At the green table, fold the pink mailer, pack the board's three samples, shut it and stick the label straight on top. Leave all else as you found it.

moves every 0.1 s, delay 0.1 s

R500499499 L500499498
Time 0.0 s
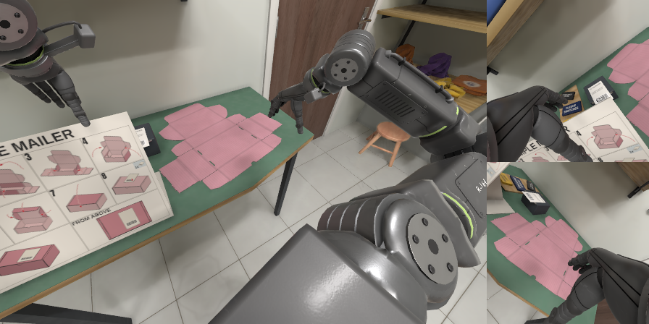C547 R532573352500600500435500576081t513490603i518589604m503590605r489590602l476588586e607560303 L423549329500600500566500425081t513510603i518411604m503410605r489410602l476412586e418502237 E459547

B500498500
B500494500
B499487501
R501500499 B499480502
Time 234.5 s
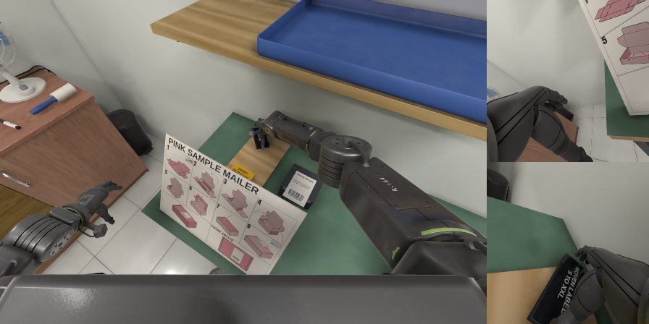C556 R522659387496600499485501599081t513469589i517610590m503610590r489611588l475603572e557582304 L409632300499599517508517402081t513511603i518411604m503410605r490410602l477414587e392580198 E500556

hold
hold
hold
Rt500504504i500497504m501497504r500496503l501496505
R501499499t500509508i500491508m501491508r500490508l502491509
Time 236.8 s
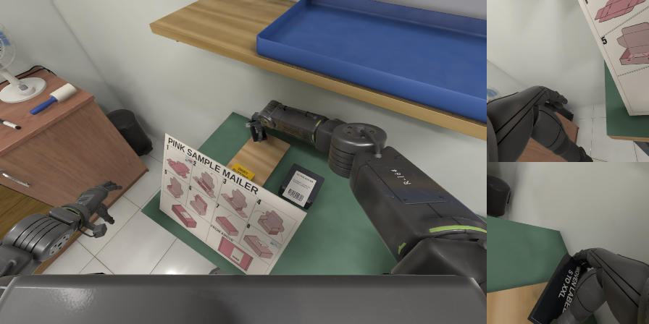C556 R516646389496600501482498598081t513479597i517602598m503601599r489601596l477591584e561576306 L409631300499599517508517402081t513511603i518411604m503410605r490410602l477414587e391580198 E500556

R446462510502491503500
R459472507502493503500
R477484503
R492493500501498501500r500495502
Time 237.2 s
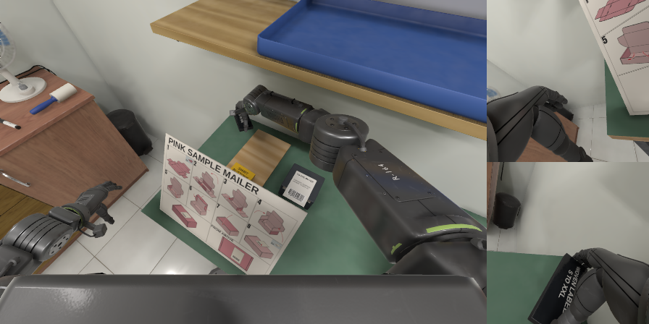C556 R501635392492600502473496596081t513479597i518602598m503601599r490601596l477591584e551572308 L409632300499599517508517402081t513511603i518411604m503410605r490410602l477414587e392580198 E500556

L502499499
hold
Rt497504502i500491504m501494502
hold
B495498498
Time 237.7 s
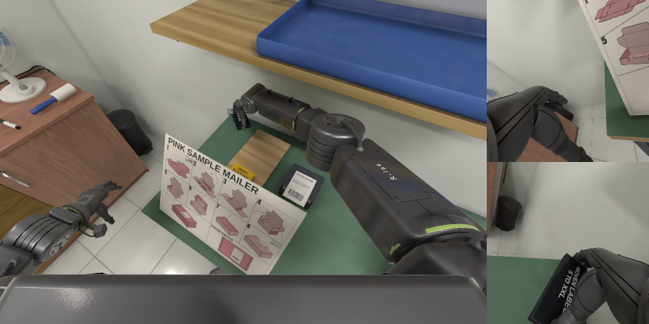C556 R500635392492600503472495596081t513478597i518601598m503601599r489601596l477591584e549571308 L409632300499599517508517402081t513511603i518411604m503410605r490410602l477414587e391580198 E500556

B487494495
B477489492
Rt499504501i499492503m500495501r500495502 B468485489
B459482485
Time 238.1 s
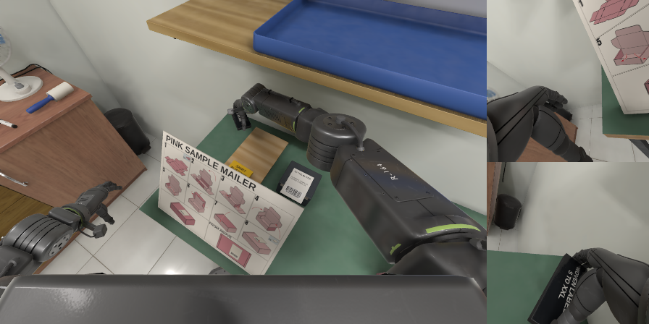C556 R500635392492600502472496596081t512478597i518601598m504600599r490600596l477591584e550571306 L409632299499599516508516402081t513511603i518411604m503410605r490410602l477414587e393579196 E500556

B452479482
B446476480
B441473479
Rt496503501i500492504r501494503 B437472477
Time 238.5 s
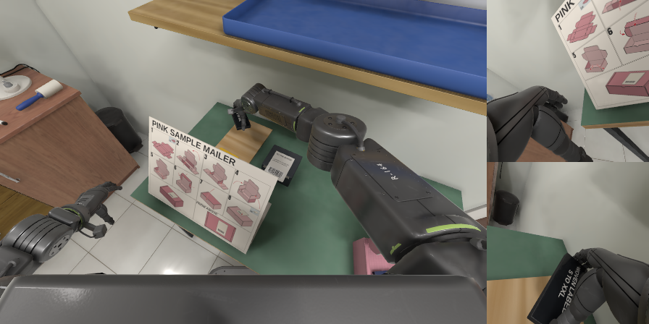C556 R500635392492600503472495596081t514479597i517601597m503600599r489600596l477591584e550571307 L409632299499599517508517402081t513511603i518411604m503410605r490410602l477414587e392580197 E500556

B434471476
Rt495502500 B433471476
B434471477
Rm501494502r500493503 B437472477
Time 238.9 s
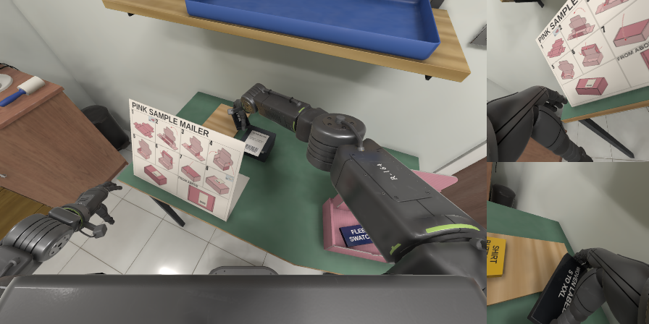C556 R500635392492600503472495596081t514479597i517601597m503600599r489600596l477591584e549571307 L409632300498599517508517402081t513511603i518411604m503410605r490410602l477414587e391580197 E500556

B441473478
B446476480
B453479483
B460482486
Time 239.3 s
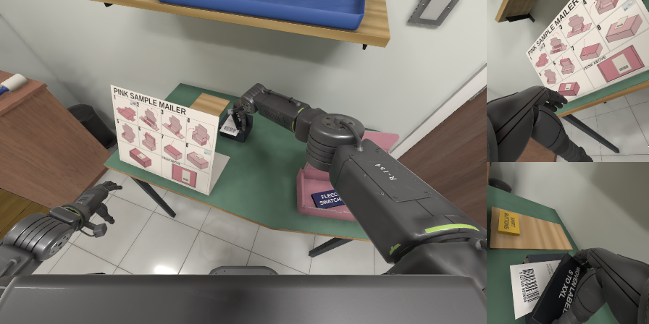C556 R500634393492600503472495596081t513478597i517601597m504600599r489600596l477591584e548571308 L409632300498599517508517402081t513511603i518411604m503410605r490410602l477414587e391580199 E500556

B469485489
B478490492
B488494495
Ri501492504m500494502r501492503
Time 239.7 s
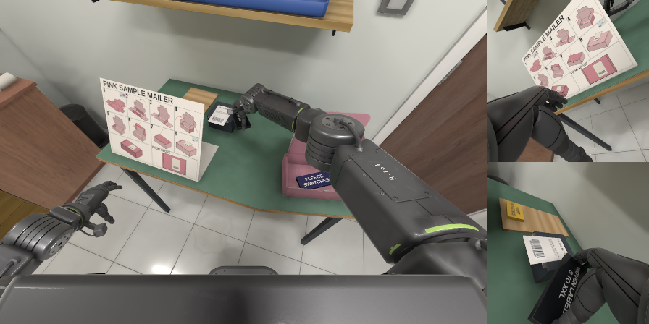C556 R500634393492600503472495596081t513478597i517601597m504600599r489600596l477591584e548572309 L408631301498599517508517402081t513511603i518411604m503410605r490410602l477414587e391580199 E500556

hold
hold
hold
hold
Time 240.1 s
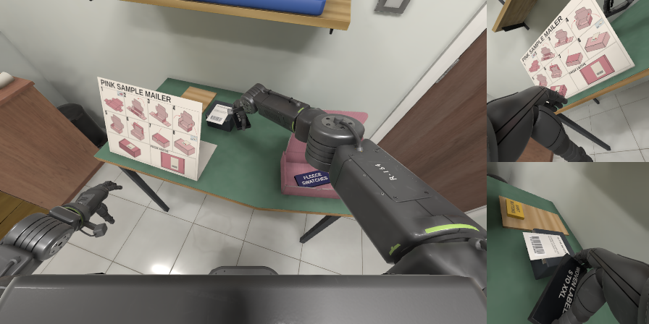C556 R500635392492600502472495596081t513478597i518601598m504600599r490600596l477591584e549571307 L409632300499599517508517402081t513511603i518411604m503410605r490410602l477414587e392580198 E500556

hold
Rt497502501i500493503
hold
hold
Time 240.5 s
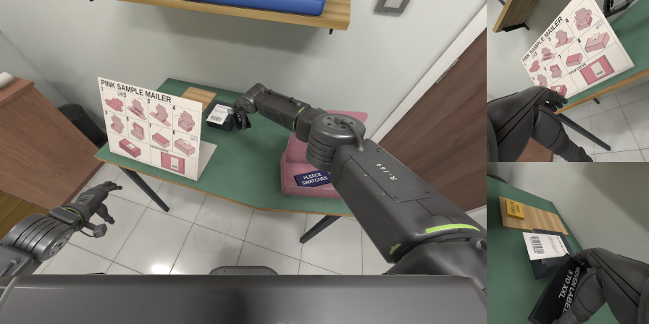C556 R500634392492600503472495596081t513478597i518601598m504600599r490600596l477591584e549571308 L409632300499599517508517402081t513511603i518411604m503410605r490410602l477414587e391580198 E500556

hold
hold
R506495482498492499500
R512491466495485498500
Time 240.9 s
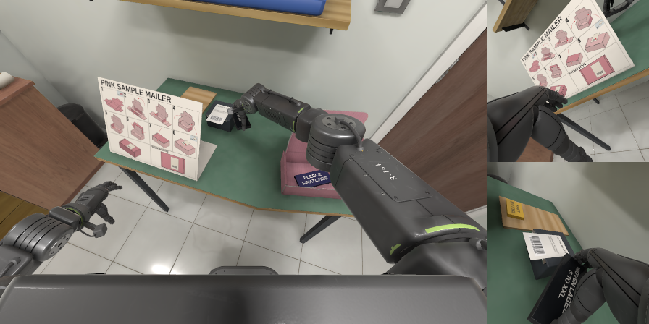C556 R500635392492600503472495596081t513478597i518601598m504600599r490600596l477591584e549571308 L409632300499599517508517402081t513511603i518411604m503410605r490410602l477414587e392580198 E500556

R517487452493478498500
R520486445491476498500
R520485443491475498500
R519485443490475497500e549490492
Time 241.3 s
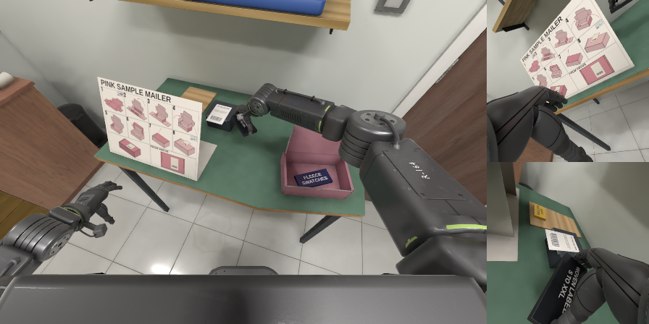C556 R504631379495600495452502588081t513478597i518601598m504600599r490600596l477591584e566569308 L409632300499599517508517402081t513511603i518411604m503410605r490410602l477414587e391580198 E500556

R521486443491476498500e547489490
R524488442493478498500e547490487
R532491439495483500500e555491480
R538493437498487502500
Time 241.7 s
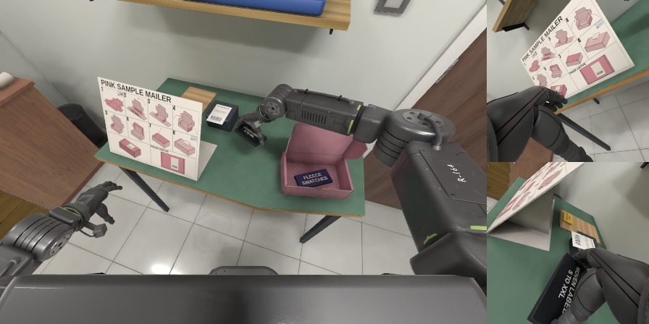C556 R511627361500599486432510573081t513478597i518601598m504600599r490600596l477591584e582566305 L409632300499599517508517402081t513511603i518411604m503410605r490410602l477414587e392580198 E500556

R544495435500491503500
R546496434501493503500
R547497434501494503500
R547497434501494503500
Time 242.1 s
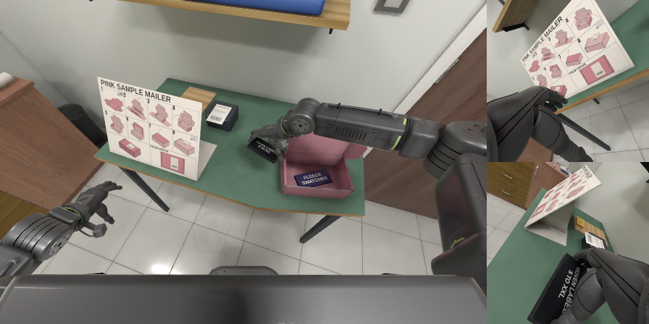C556 R523626342498599487425507566081t513478597i518601598m504600599r490600596l477591584e601565295 L409631300499599517508517402081t513511603i518411604m503410605r490410602l477414587e391580198 E500556

R547497434502494504500
R547498436502494504500
R548501449502494503500
R549505466502495502500
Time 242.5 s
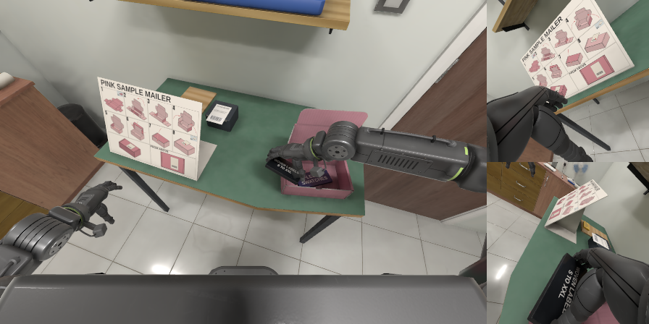C556 R538625323495599490421502561081t513478597i518601598m504600599r490600596l477591584e618563278 L409631300499599517508517402081t513511603i518411604m503410605r490410602l477414587e391580198 E500556

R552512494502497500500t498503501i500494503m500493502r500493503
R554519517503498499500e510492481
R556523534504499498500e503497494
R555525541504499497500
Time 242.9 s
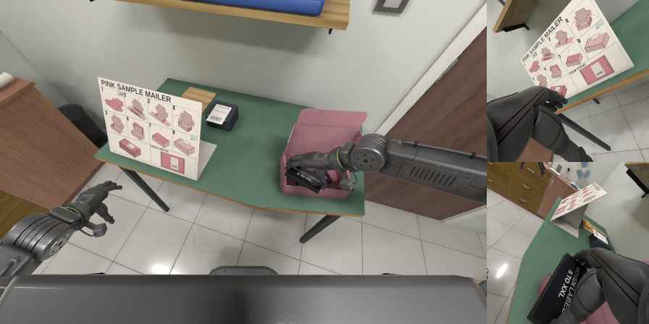C556 R554629321495600492419500558081t515478597i518601597m504600599r489600597l477591584e626560265 L409631300499599517508517402081t513511603i518411604m503410605r490410602l477414587e391580199 E500556

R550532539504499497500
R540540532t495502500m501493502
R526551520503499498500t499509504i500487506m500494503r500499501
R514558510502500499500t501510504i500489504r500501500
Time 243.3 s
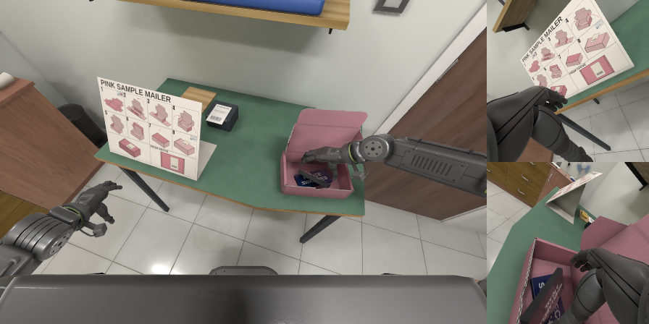C556 R569639333497600495418500558081t511481598i518595600m504594601r490594599l477591584e625562266 L409631300498599517508517402081t513511603i518411604m503410605r490410602l477414587e391580198 E500556

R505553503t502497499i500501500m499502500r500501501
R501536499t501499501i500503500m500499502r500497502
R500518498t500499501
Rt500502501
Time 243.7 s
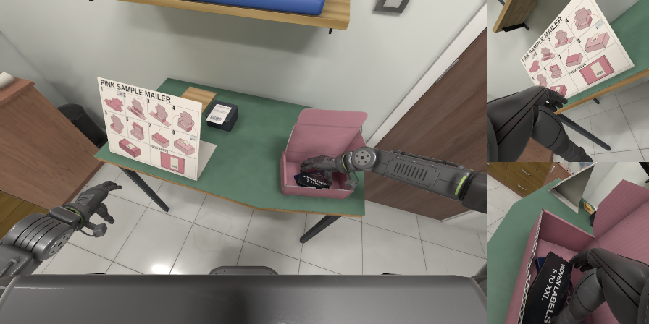C556 R571654334497600497418500558081t513483600i518593602m503593603r490594600l477591584e621570269 L409631300498599517508517402081t513511603i518411604m503410605r490410602l477414587e391580198 E500556

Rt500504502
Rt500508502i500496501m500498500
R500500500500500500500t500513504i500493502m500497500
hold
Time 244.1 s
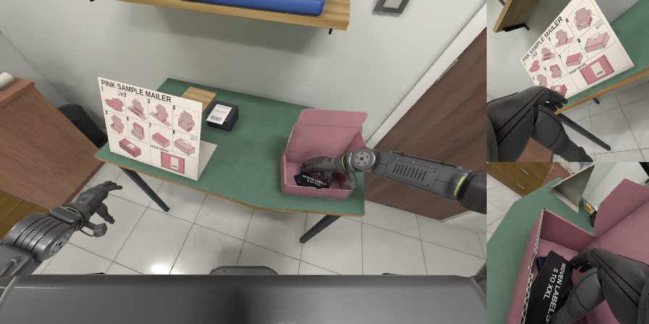C556 R571654335497600497418500558081t513484601i518594602m503592604r490593601l477591584e621570270 L409632300499599517508517402081t513511603i518411604m503410605r490410602l477414587e391580199 E500556

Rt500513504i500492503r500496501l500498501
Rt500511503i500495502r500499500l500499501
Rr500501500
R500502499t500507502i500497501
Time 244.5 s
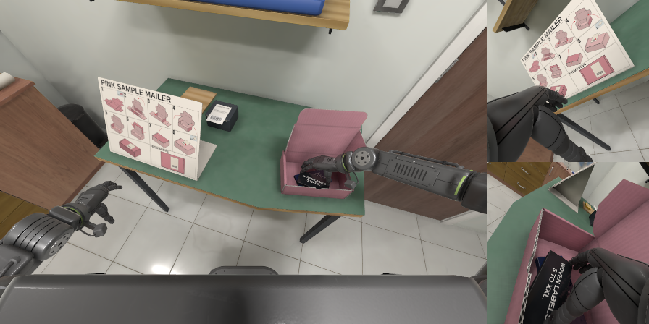C556 R571654335498600497418500558081t513489603i518590604m503590604r490591601l477590584e621570270 L409631300499599517508517402081t513511603i518411604m503410605r490410602l477414587e391580199 E500556

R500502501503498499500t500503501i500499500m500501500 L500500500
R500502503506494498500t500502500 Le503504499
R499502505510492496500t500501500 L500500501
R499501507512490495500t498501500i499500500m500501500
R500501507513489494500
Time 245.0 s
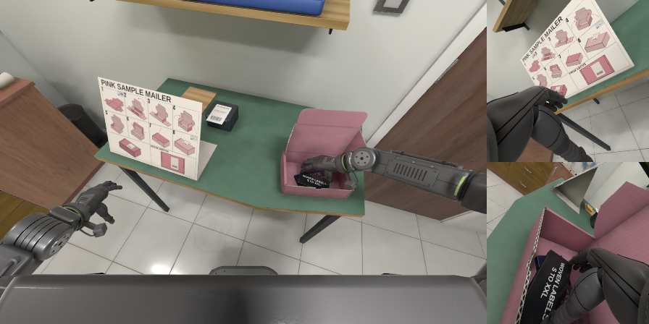C556 R571654336500600501416499555081t516488602i518590603m503591604r490593601l477590584e622570270 L409632300499599517508517402081t513511603i518411604m503410605r490410602l477414587e392580199 E500556

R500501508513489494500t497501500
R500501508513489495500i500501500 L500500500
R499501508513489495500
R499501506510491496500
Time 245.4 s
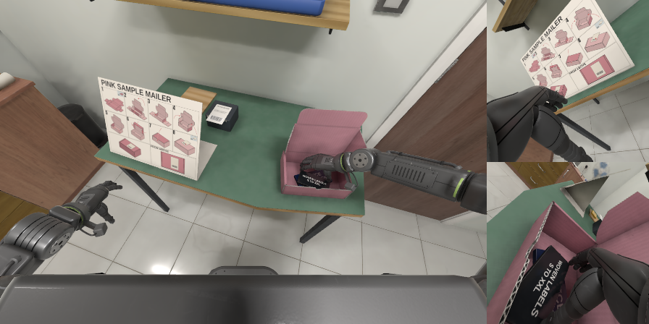C556 R572654339506599515411499545081t516486602i517591603m503591604r490593601l477590584e621570270 L409632301499599517508517402081t513511603i518411604m503410605r490410602l477414587e392581199 E500556

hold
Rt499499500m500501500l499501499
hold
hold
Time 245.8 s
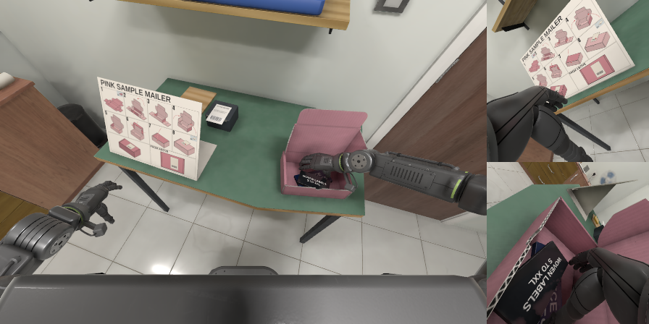C556 R571654340508597523407498538081t513488602i518591603m503591604r490593601l477590585e621571269 L408632300498599517508517402081t513511603i518411604m503410605r490410602l477414587e391581198 E500556

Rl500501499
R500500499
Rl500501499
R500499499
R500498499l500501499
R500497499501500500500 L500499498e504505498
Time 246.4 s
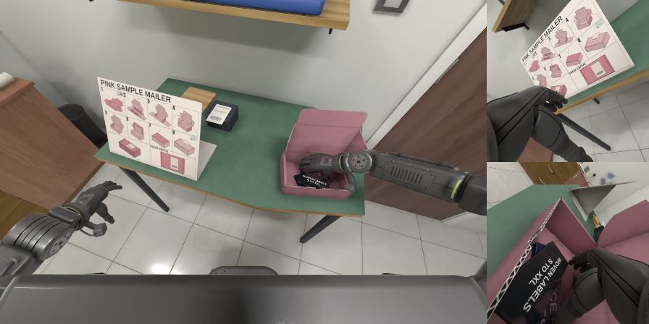C556 R571654340508597524407498538081t513487602i518591603m503592604r490593601l477587586e621571269 L408632300498599517508517402081t513511603i518411604m503410605r490410602l477414587e392581198 E500556

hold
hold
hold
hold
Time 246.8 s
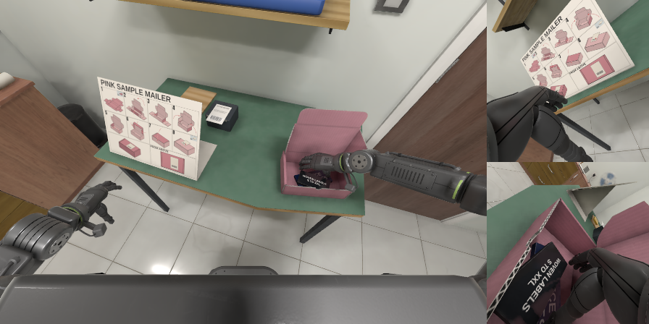C556 R571653340508597525407498538081t513487602i518591603m503592604r490593601l478586587e621571269 L408631300498599517508517402081t513511603i518411604m503410605r490410602l477414587e392582198 E500556

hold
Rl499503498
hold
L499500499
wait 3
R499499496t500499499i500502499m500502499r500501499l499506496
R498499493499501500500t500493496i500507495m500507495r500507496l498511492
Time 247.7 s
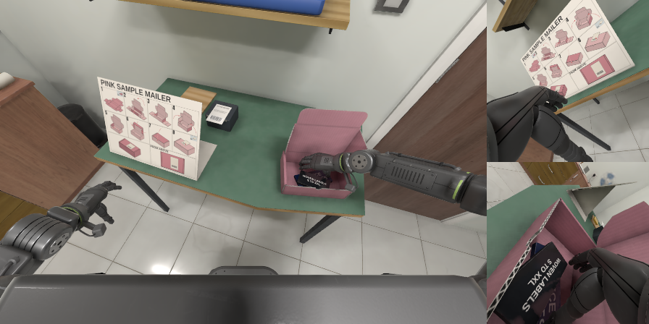C556 R571653340508597525407498538081t513487602i518591603m503592604r490593601l478586587e621571269 L408632300499599517508517402081t513511603i518411604m503410605r490410602l477414587e392582198 E500556

R498499491t501488492i500510493m500510493r500509494l498514489
R497498490499502500500t497485490i500517488m500516488r500515489l497515486
R497498489t498489491i500514490l498510490
R497498489499502500500t500494494r500509493
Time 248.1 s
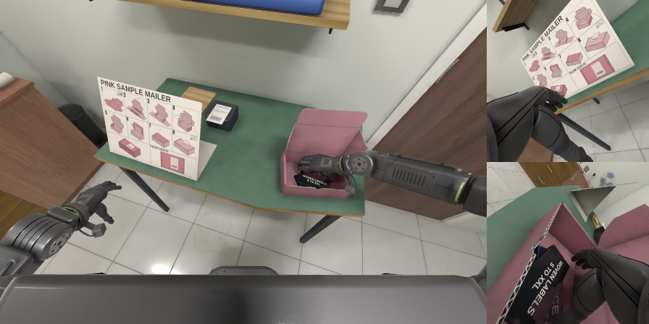C556 R571653338508597524408498538081t513475596i518601597m503602597r489602595l476598578e622570268 L408632300498599517508517402081t513511603i518411604m503410605r490410602l477414587e392582198 E500556

R497500488t502497496
R497501488499501500500m500501499l499503496
R497502487499501500500t500499499l499503496
R497503486499502500500
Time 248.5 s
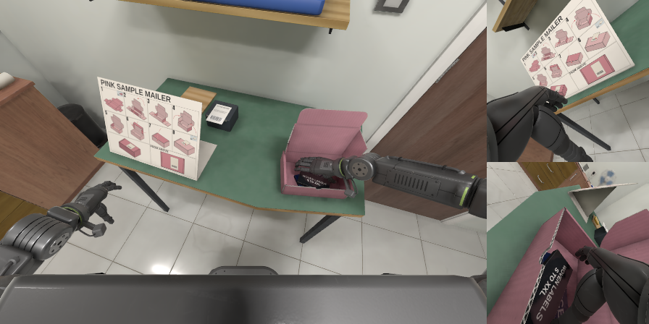C556 R570653335508597523408499540081t513469589i518610590m503610591r489611588l475603573e623569267 L408632300498599517508517402081t513511603i518411604m503410605r490410602l477414587e392582198 E500556

R497504487498502500500
R498506488
R498510491
R499512494
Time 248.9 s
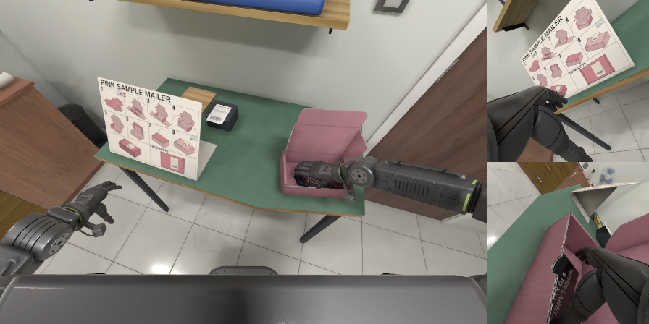C556 R569655331509597521409499542081t512469589i518610590m503610591r489611588l474604571e624569266 L408632300498599517508517402081t513511603i518411604m503410605r490410602l477414587e392582198 E500556

R499510497
hold
hold
hold
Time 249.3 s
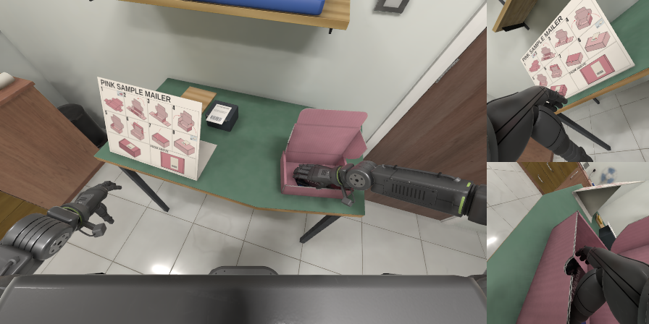C556 R569658330509597520409500542081t512469589i518610590m503610591r489611588l474604571e623571266 L408632300498599517508517402081t513511603i518411604m503410605r490410602l477414587e392582198 E500556

hold
R500500499t500502503i500496503m500498503r500497503l501497504
Rt500508507i500491507m500492507r500491507l502492508
Rt500511509i500487509m500488509r500487509l502490510
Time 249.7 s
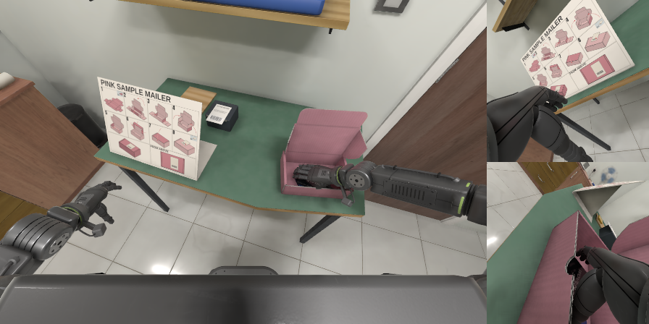C556 R569658330509597520409500542081t512469590i518610590m503610591r489611588l475604572e623571266 L408632300498599517508517402081t513511603i518411604m503410605r490410602l477414587e392582198 E500556

Rt500510507i500489508m500488508r500489508l501496504
Rt500504504i500499501m500495504r500494504l500496503
Rt500497497i500499500m500501499r500496503l500497502
Rt500500498i500497501m500501498
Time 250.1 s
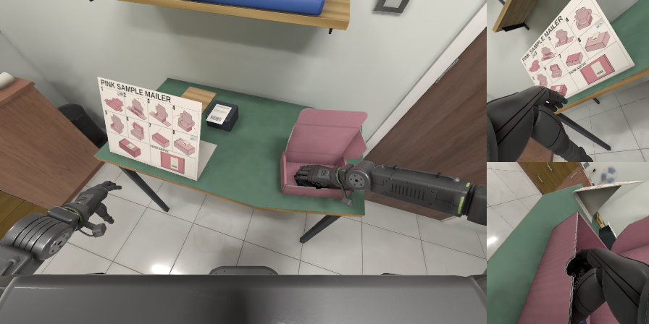C556 R569658330509597520409500542081t512475595i518601597m503598600r489598598l476596580e623571266 L408632300499599517508517402081t513511603i518411604m503410605r490410602l477414587e393582198 E500556

Rt500502499i500496502m500500499r500498501
Ri500496502m500498501l500499501
Rt500504502r500498500
R501500499
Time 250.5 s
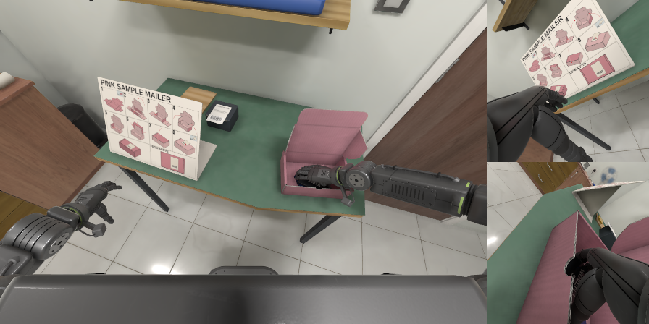C556 R569658330509597520409500542081t512474593i518599598m503598599r489596599l476593582e623571266 L408632300499599517508517402081t513511603i518411604m503410605r490410602l477414587e393582198 E500556

R502500503
R503500506500499500500r500500501
R503500509r500501500
R503500511500498500500r500499500
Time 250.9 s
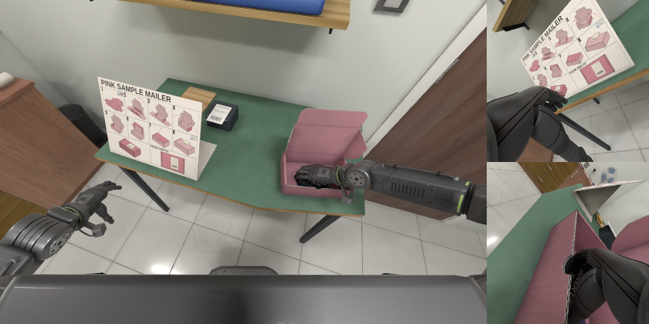C556 R569658331509597520409500542081t513475594i518598598m503598600r490595599l476593582e623571266 L408632300499599517508517402081t513511603i518411604m503410605r490410602l477414587e393582198 E500556

R503500512500498500500r500498501e496499508
R503500512501497500500r500499500
R502500510
Rr500499500
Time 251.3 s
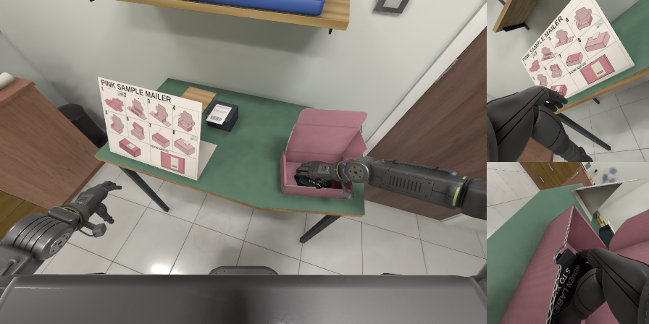C556 R570658334509597520408501540081t515474593i518597599m503598600r490594600l477592583e622571269 L408632300499599517508517402081t513511603i518411604m503410605r490410602l477414587e393582198 E500556

Rr500501500
Rt498504503i500498501
R500501501t498505503m500499500r500501500
Rt497506504i500497501r500499501
hold
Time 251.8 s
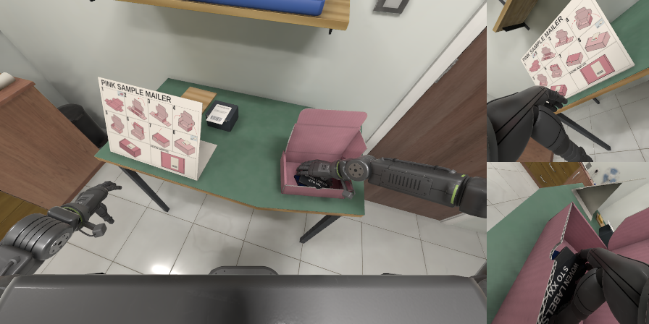C556 R570658336510597521408501539081t516473593i518596599m503597600r490595600l477592583e621571270 L408632300499599517508517402081t513511603i518411604m503410605r490410602l477414587e393582198 E500556

R500500500t497504502i500501499m500502498r500502498l499503498
R499499500t497499499i500508496m500508496r500507495l499506495
R498498500t497496497i500510494m500511494r500511492l499509491
R498495500t497496497i500509494m500509495
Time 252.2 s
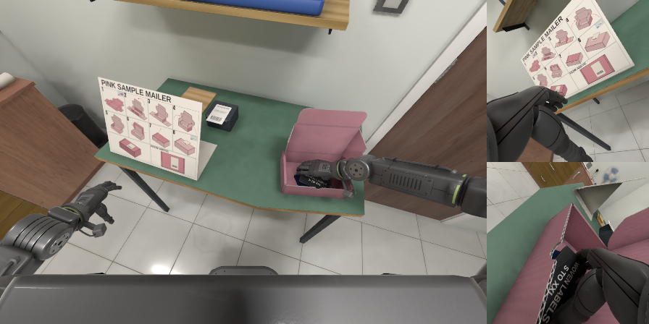C556 R571657335510597520408501539081t515474594i518601597m503601597r490598597l476596580e622571270 L408632300499599517508517402081t513511603i518411604m503410605r490410602l477414587e393582198 E500556

R499490499t497497497r500508494
R499486499
R500483499t500500499l499503497
R500482500500500500500
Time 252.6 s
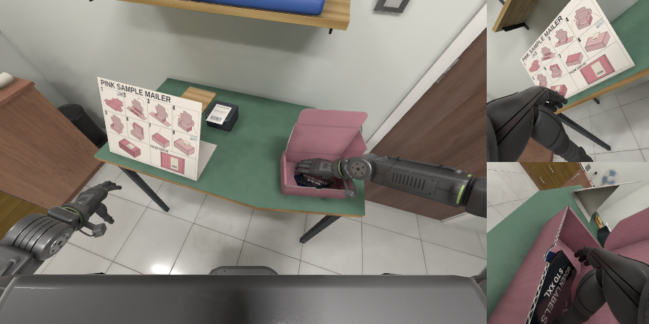C556 R570654335509597521408500539081t512470591i518608592m503608593r489608590l476600576e622570268 L408632300498599517508517402081t513511603i518411604m503410605r490410602l477414587e392582198 E500556

R500486500l499503497
Rl499502497
hold
hold
